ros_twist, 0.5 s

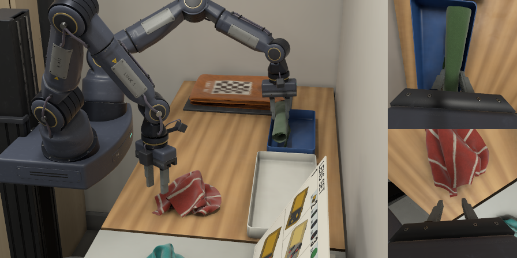R 340 -253 83, 0 0 -100, 83 -56 1, 45. L 635 273 82, 8 0 -100, -100 -3 -8, 33. Base. Camera 703 -1640 893, -17 90 -41, 98 18 -1

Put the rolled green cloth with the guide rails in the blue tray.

right_twist: {linear: {x: 0.000, y: 0.000, z: 0.000}, angular: {x: 0.00, y: 0.00, z: 0.00}}
right_gripper: {position: 0.045}
left_twist: {linear: {x: 0.106, y: 0.003, z: -0.090}, angular: {x: 0.00, y: 0.00, z: 0.00}}
left_gripper: {position: 0.023}
cmd_vel: {linear: {x: 0.000, y: 0.000}, angular: {z: 0.000}}
